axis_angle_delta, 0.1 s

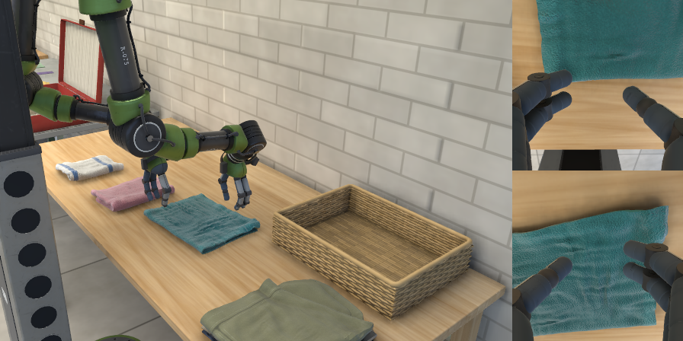R 457 -130 77, 0 2 -100, 4 -100 -2, 48, tips 0 -33 145, 12 32 146, -12 32 146. L 275 -3 85, 0 -7 -100, 1 -100 7, 48, tips 0 33 145, 12 -32 146, -12 -32 146. Base. Camera -325 -1239 777, 56 72 -41, 79 -61 2

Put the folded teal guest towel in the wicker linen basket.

right position: -0.1 2.1 -0.4; rotation: -0.27 -0.05 0.96 0.8; gripper: 4.8; thumb: 0.0 0.0 0.0; index: 0.0 0.0 0.0; middle: 0.0 0.1 0.0
left position: 0.8 -3.0 -0.7; rotation: 0.83 0.06 0.56 1.8; gripper: 4.8; thumb: 0.0 0.0 0.0; index: 0.0 0.0 0.0; middle: 0.0 0.0 0.0
base: 0.0 0.0 0.0
